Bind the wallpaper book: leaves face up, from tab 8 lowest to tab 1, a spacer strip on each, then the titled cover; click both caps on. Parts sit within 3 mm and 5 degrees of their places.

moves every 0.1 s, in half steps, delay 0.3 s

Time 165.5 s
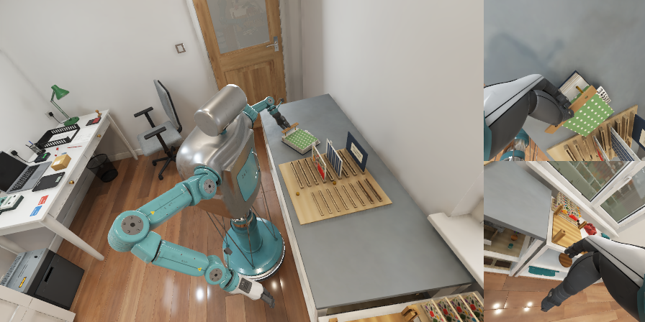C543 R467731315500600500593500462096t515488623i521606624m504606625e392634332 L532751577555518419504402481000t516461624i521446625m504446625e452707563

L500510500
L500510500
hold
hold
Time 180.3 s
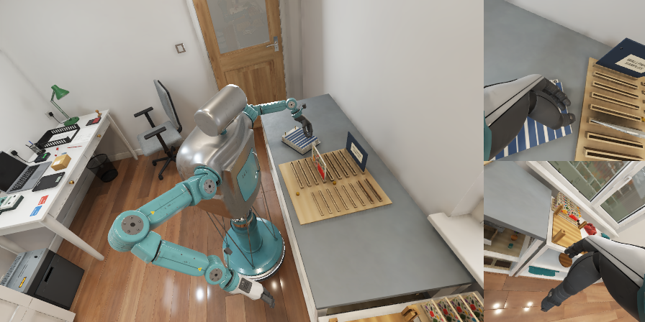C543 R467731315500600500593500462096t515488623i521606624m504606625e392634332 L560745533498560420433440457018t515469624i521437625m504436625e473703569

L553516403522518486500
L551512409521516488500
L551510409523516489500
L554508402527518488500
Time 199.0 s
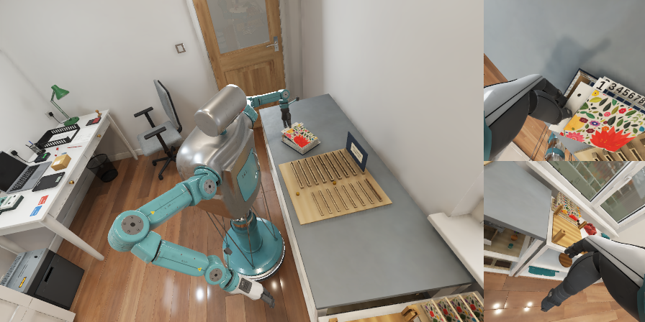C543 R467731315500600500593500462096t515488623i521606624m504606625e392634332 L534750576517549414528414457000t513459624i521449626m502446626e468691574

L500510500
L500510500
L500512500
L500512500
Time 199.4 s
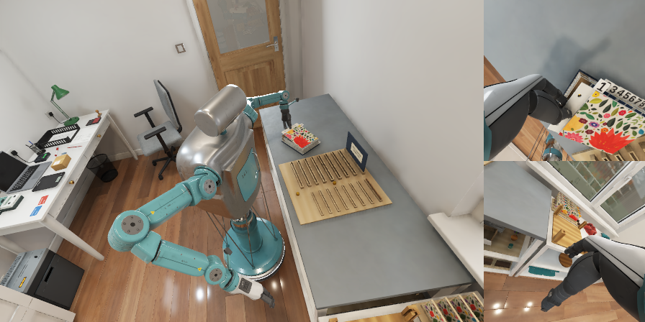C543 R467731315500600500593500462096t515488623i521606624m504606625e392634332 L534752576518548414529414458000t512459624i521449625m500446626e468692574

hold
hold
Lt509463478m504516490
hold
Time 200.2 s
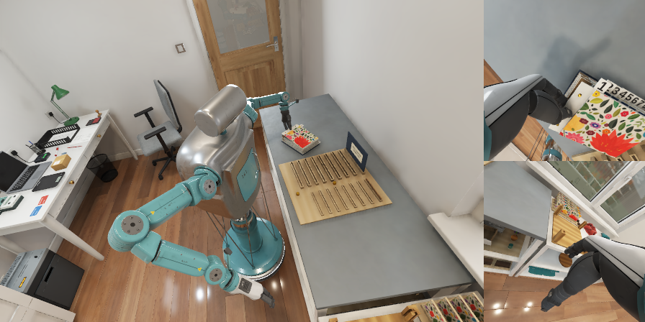C543 R467731315500600500593500462096t515488623i521606624m504606625e392634332 L534754576518548414529414458000t514459623i521449626m507446625e469693574

Lt505473487i497520490m499511494
L500500500t502492497i499506497m500503498
L500498500t500501500i500499500m501500500
Lt500501500i499499500m501499500
L499496502t500502500i500499500m501498500
L499494502500500500500t500502500i500499500m500498500
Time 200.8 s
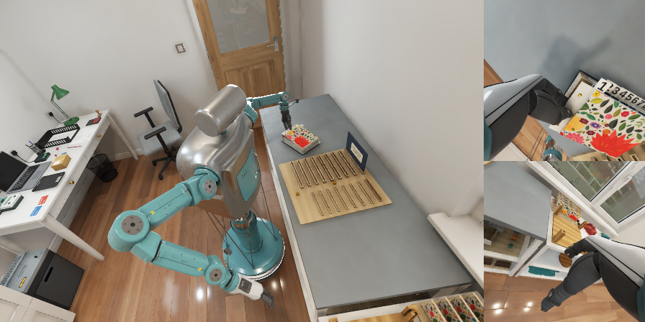C543 R467731315500600500593500462096t515488623i521606624m504606625e392634332 L534753576518548414529414458000t514460624i522447626m507445626e468693574

L495496506t500505500i500493499m500495499
L491498514t501506500i500492499m498495499
L485496524t501504500i499494499m498497499
L480492528t501502501i499498500m498499500
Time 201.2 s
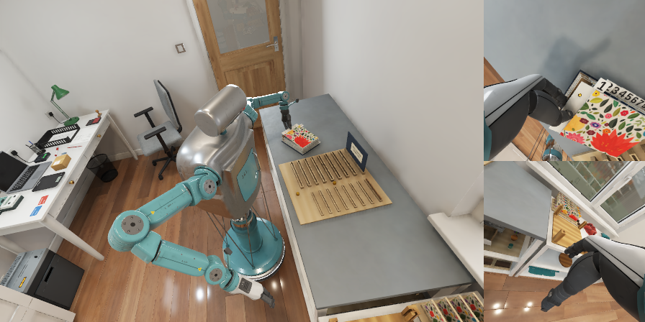C543 R467731315500600500593500462096t515488623i521606624m504606625e392634332 L533753577518549414529414457005t514463624i522444626m507442626e468692574

L479484530m498501500
L480478528
L487482518
hold
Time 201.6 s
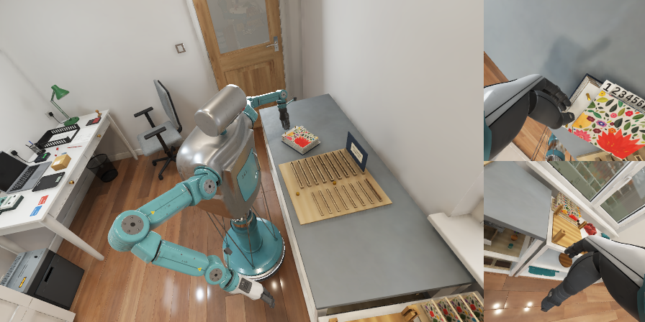C543 R467731315500600500593500462096t515488623i521606624m504606625e392634332 L530751582518549415529414458014t514467624i521439625m505439625e467691574

hold
hold
hold
L503494495502502496500t501503500i500498500m500497500
L507484485503506493500
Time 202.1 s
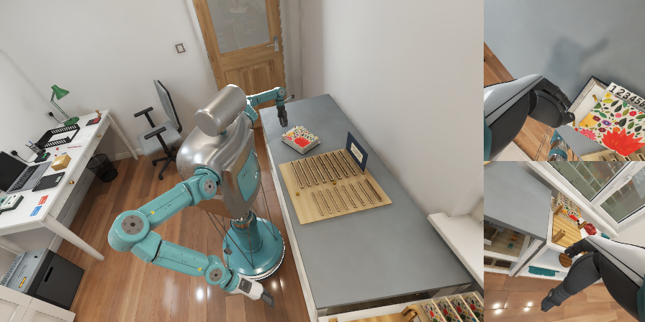C543 R467731315500600500593500462096t515488623i521606624m504606625e392634332 L528749585518549414529414457013t515467625i521439625m504439625e467690575

L513472471505512485500
L520462456504518478500
L531454437505524469500e469524486
L540452419509530462500e473536481
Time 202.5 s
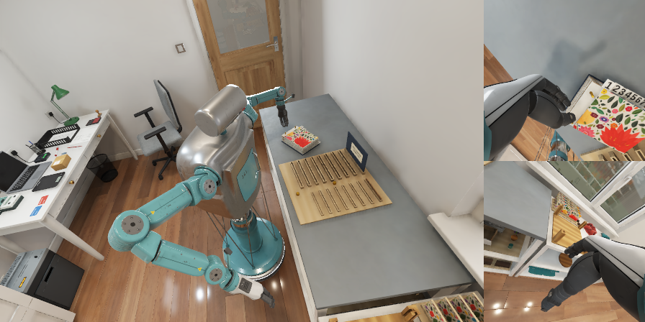C543 R467731315500600500593500462096t515488623i521606624m504606625e392634332 L529745582517550415522414454018t515470625i521437625m504437625e464690574

L548460401511534457500
L554472388511536457500
L558492379512536459500
L561510376513534462500
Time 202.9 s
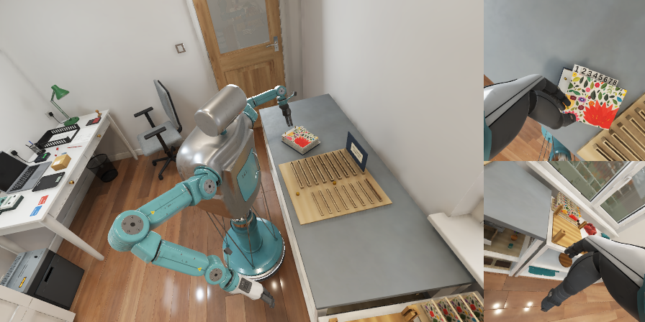C543 R467731315500600500593500462096t515488623i521606624m504606625e392634332 L537736565512552415489416447018t515470625i521437625m504437625e459696571

L560526376516532465500
L559536377517530468500
L561538378517530473500
L562538379516528474500
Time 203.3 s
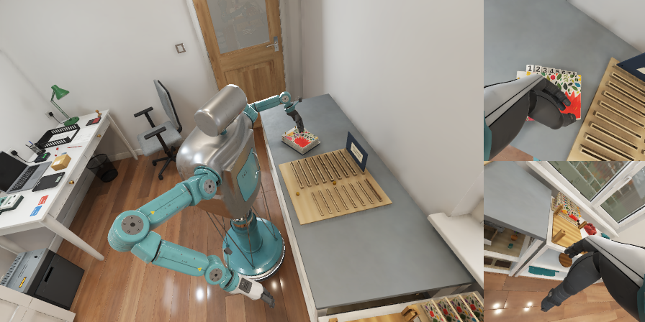C543 R467731315500600500593500462096t515488623i521606624m504606625e392634332 L549738540506558419454430446018t515470625i521437625m504437625e462702569

L561534383520526476500
L558530388521526479500
L554522397521524483500
L552520407520520485500
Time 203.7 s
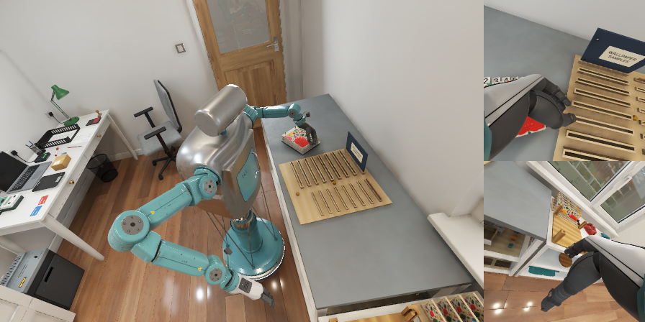C543 R467731315500600500593500462096t515488623i521606624m504606625e392634332 L562745514501568426431447450018t515470625i521437625m504437625e477705568

L551516409521518488500
L554514406523520489500
L563512397527522488500
L572510388532524488500
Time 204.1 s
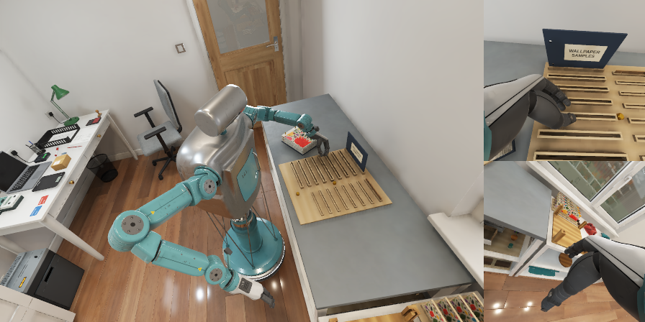C543 R467731315500600500593500462096t515488623i521606624m504606625e392634332 L573750494498578437418462456018t515470625i521437625m504437625e497708561

L580506383534524487500
L586504385537524486500
L588506391538524489500
L589506398540524490500
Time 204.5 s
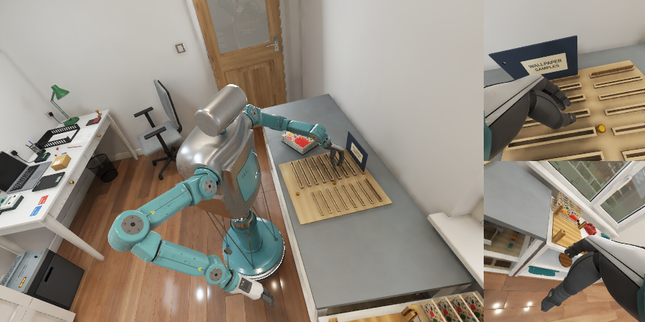C543 R467731315500600500593500462096t515488623i521606624m504606625e392634332 L587752472495590456409478465018t515470625i521437625m504437625e518716537

L585508411535520490500
L576510425530518492500
L564516442525514494500
L552518454520512494500
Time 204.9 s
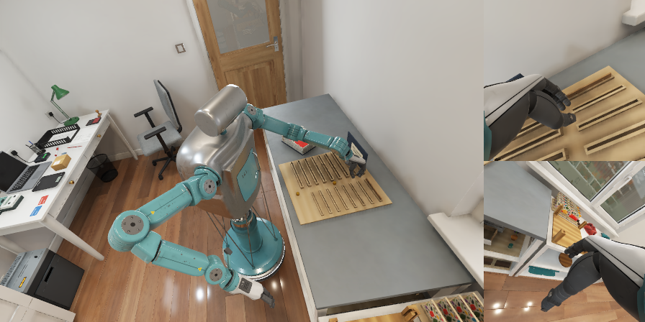C543 R467731315500600500593500462096t515488623i521606624m504606625e392634332 L606753451497599483403493477018t515470625i521437625m504436625e533710507

L536520470515508496500e510456425
L520520485508504497500e503470451
L509514495e499488478
hold
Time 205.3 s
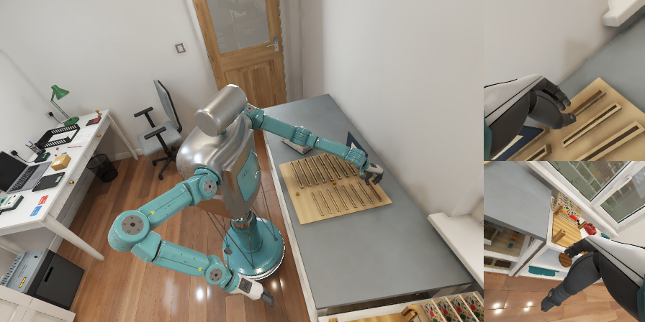C543 R467731315500600500593500462096t515488623i521606624m504606625e392634332 L617756441499600499401499486018t515470625i521437625m504437625e538700486

L501504503
hold
hold
hold
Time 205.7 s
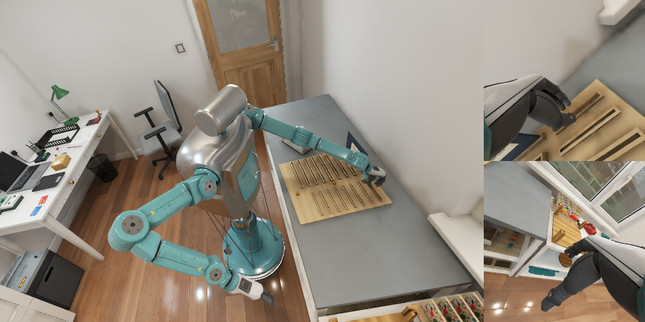C543 R467731315500600500593500462096t515488623i521606624m504606625e392634332 L618757440500600500401500486018t515470625i521437625m504437625e538698483

hold
L500512500t500493500i500504500m500505500
L498522499
L498526499i500504500m500505500
L500524500t500494500i500505500m500505500
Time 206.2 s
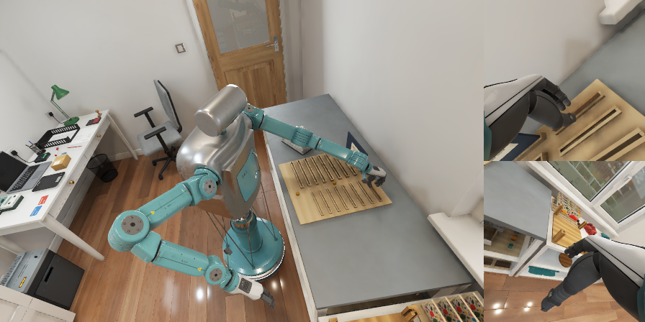C543 R467731315500600500593500462096t515488623i521606624m504606625e392634332 L619758440500600500401500486018t515470625i521437625m504437625e537698482

L500516500t500495500m500505500
L500508500t500494500i500505500m500505500
Lt500497500i500505500m500501500
Lt500495498i500502499m500501499
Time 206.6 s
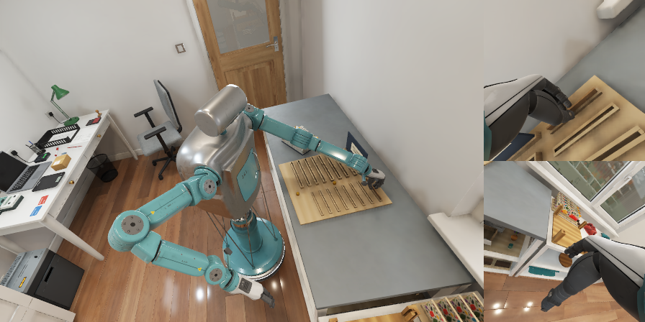C543 R467731315500600500593500462096t515488623i521606624m504606625e392634332 L618763440500600500401500486004t516462625i521443625m504443625e536698479

Lt500491496i500504498m500502498
Lt501490496m500503498
Li500505498
hold
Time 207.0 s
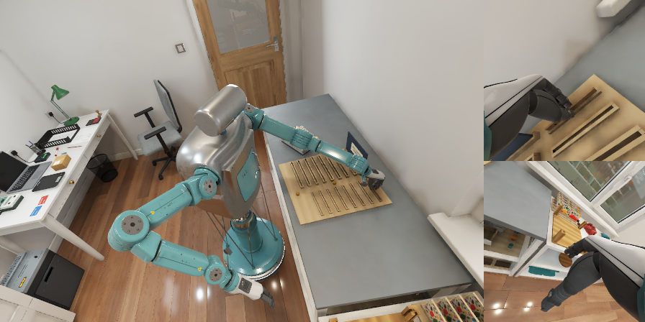C543 R467731315500600500593500462096t515488623i521606624m504606625e392634332 L618763440500600500401500486001t515460625i521445626m504444626e536698479

hold
L500490500
L498478499
L495466506497498501500
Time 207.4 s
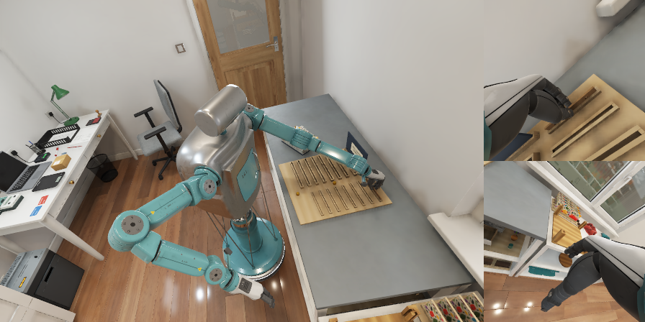C543 R467731315500600500593500462096t515488623i521606624m504606625e392634332 L618763440500600500401500486000t515459624i521444625m504444625e536698479

L486460516495496502500
L473462529489492504500
L460470543484486506500
L448472560481482507500
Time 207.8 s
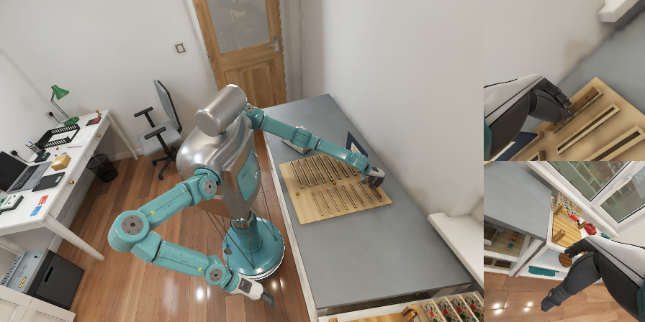C543 R467731315500600500593500462096t515488623i521606624m504606625e392634332 L617757441500600498401499485000t516459624i521444625m504444625e538700487

L437470570476478509500
L428470586471474511500e468530622
L422472598467472514500
L422476607467470514500
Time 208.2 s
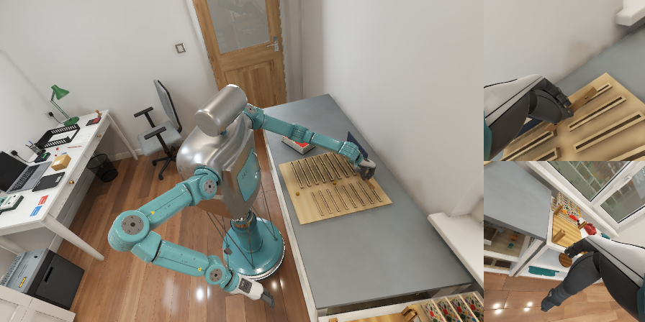C543 R467731315500600500593500462096t515488623i521606624m504606625e392634332 L606751452497599484404493473000t516459624i521444625m504444625e534709507

L422480612467470514500
L427486616466468515500
L432490618466468515500
L438492615469470514500
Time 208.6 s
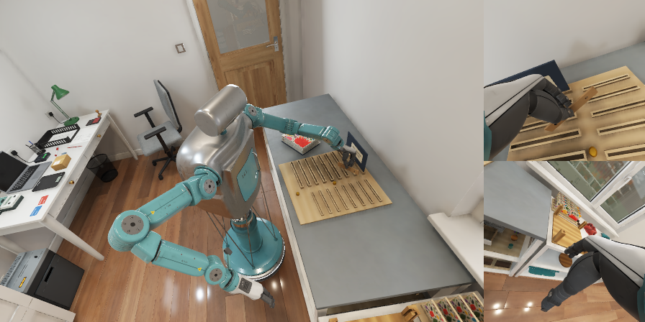C543 R467731315500600500593500462096t515488623i521606624m504606625e392634332 L590745473495592461412477457000t516459624i521444625m504444625e523713535

L442492607472472513500
L448492599474474512500
L451492592477476511500
L449492596477476511500
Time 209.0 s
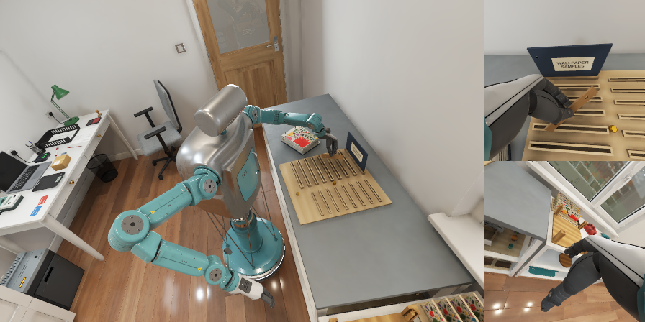C543 R467731315500600500593500462096t515488623i521606624m504606625e392634332 L576743496498580440426458447000t516459624i521444625m504444625e504707559

L446490603476472513500
L439488613475470515500
L437486618475468515500
L434486619476466518500
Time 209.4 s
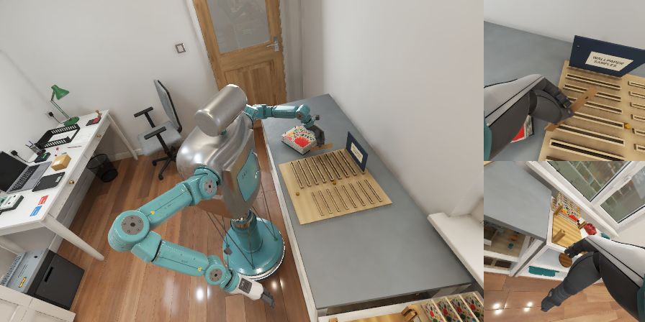C543 R467731315500600500593500462096t515488623i521606624m504606625e392634332 L565740515504568427440443443000t516459624i521444625m504444625e482704567

L432486618476466520500
L432488618474464519500
L432492618471462520500
L435504611470460522500
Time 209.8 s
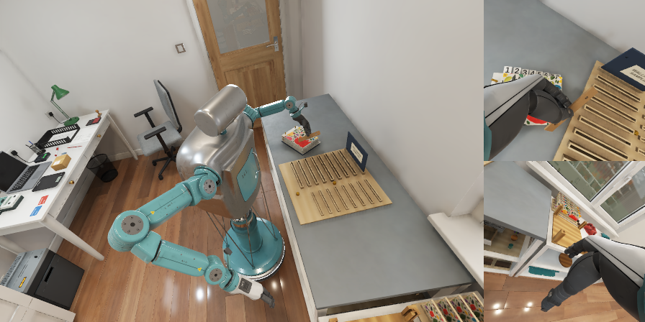C543 R467731315500600500593500462096t515488623i521606624m504606625e392634332 L552736540515556418462427443000t516459624i521444625m504444625e463707566

L443516599469460523500
L453528584470462522500
L462534568473464521500t501493498i499506498m501504499
L469536552476468518500
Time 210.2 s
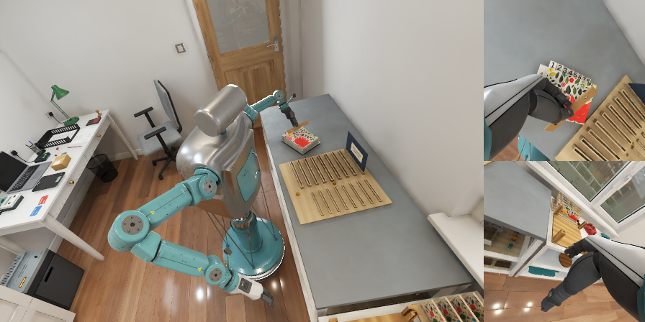C543 R467731315500600500593500462096t515488623i521606624m504606625e392634332 L539735562532541415488412453000t516459624i521444625m504444625e454706564

L477536540480472515500
L482536529484480510500
L488534521490486508500
L494526513495490506500
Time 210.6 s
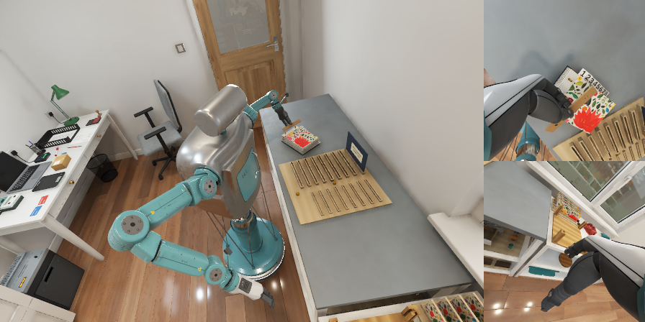C543 R467731315500600500593500462096t515488623i521606624m504606625e392634332 L533742575548531418509405470000t516460625i521445625m505445625e453707563

L497518505
L499510502500498500500
L500504500
hold
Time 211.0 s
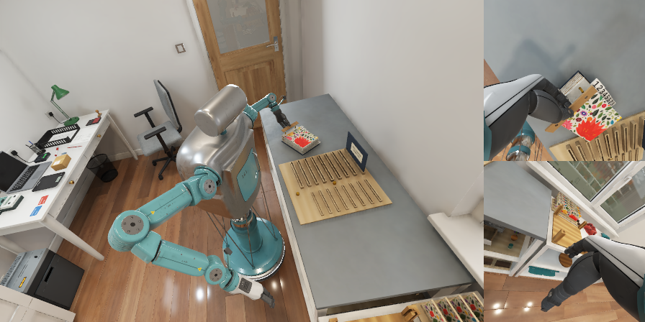C543 R467731315500600500593500462096t515488623i521606624m504606625e392634332 L532748578552529420515404476000t516460625i521445625m505445625e454708563

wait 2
L500502500501502498500
L501506498504504495500
L501510498504504495500
L501510498
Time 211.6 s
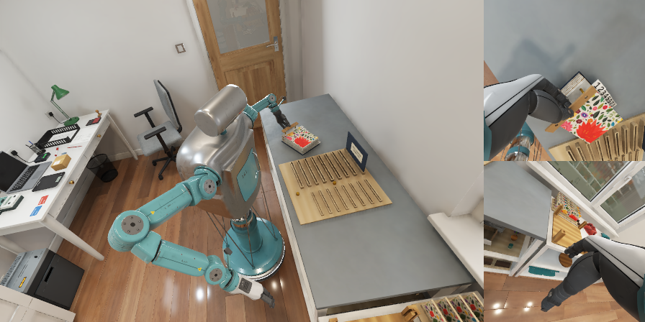C543 R467731315500600500593500462096t515488623i521606624m504606625e392634332 L532748578553529420515404476000t516460625i521445625m505445625e454708563

L502512501
L502512501
L500510500
L500508500
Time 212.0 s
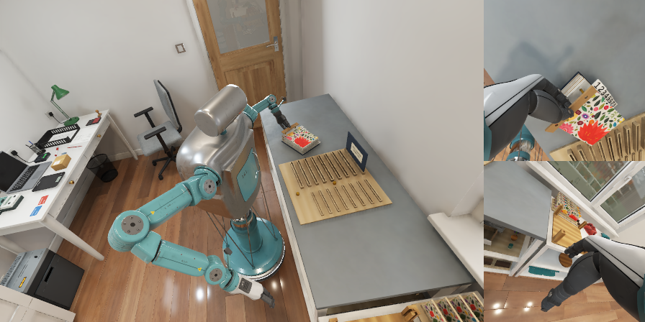C543 R467731315500600500593500462096t515488623i521606624m504606625e392634332 L532750577552529419512404473000t516460625i521445625m505445625e454709562

hold
L500502500
hold
hold
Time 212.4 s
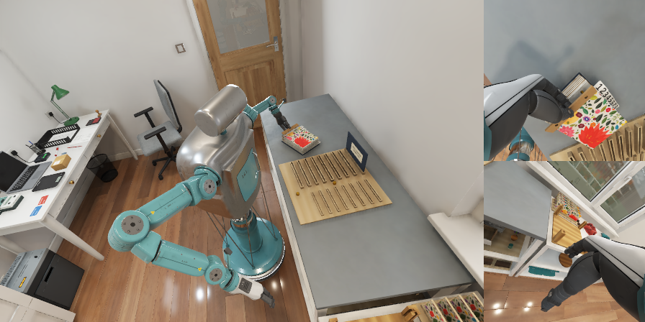C543 R467731315500600500593500462096t515488623i521606624m504606625e392634332 L532752577552529419512404473000t516460625i521445625m505446625e454710562

hold
Lt500495499i500503499m500501500
L500500500502500501500t500499500i500501500m500501500
L500498500507500503500t500501500i500499500m500499500
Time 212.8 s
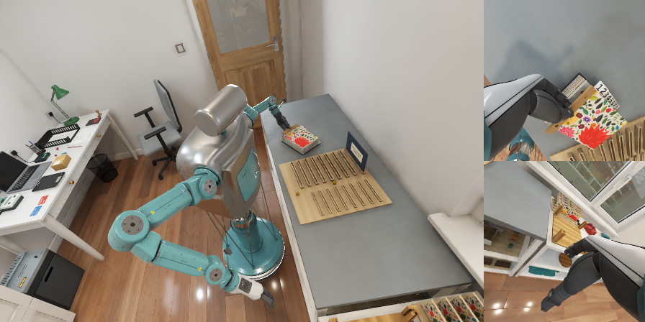C543 R467731315500600500593500462096t515488623i521606624m504606625e392634332 L532752577552529420512404473000t516460625i521445625m505446625e454710562

L501498498512500508500t500501500i500498500m500498500
L501496498516500509500t500502500i500498500m500497500
L499496502516500509500t500503500i500497500m500497500
L495498506510500507500t500506500i500495500m500495500
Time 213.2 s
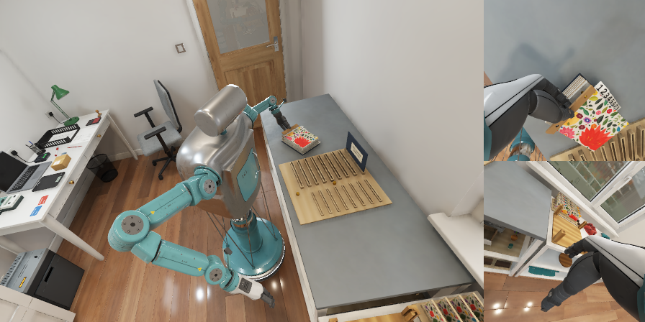C543 R467731315500600500593500462096t515488623i521606624m504606625e392634332 L532752577551534421515406469003t516462625i521443626m505445626e453709562

L491498514i500496500
L485496522t499503499i500499500
L480494528
L479484532
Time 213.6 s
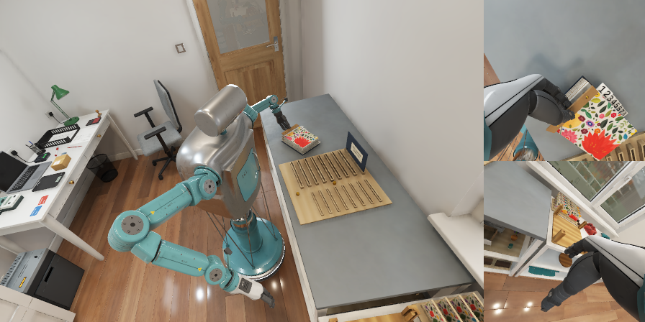C543 R467731315500600500593500462096t515488623i521606624m504606625e392634332 L531752579549542424519410462012t516466625i521439626m505440625e452707563

L480476528
L488482516
L497494507
hold
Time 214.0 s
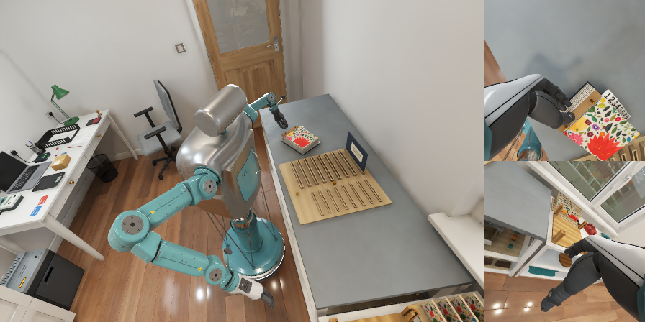C543 R467731315500600500593500462096t515488623i521606624m504606625e392634332 L527749585549542424519409462013t515467624i521440626m505439626e452705565

hold
hold
L508496497501502498500t500503500i500497500m499498500
L519492493502508496500
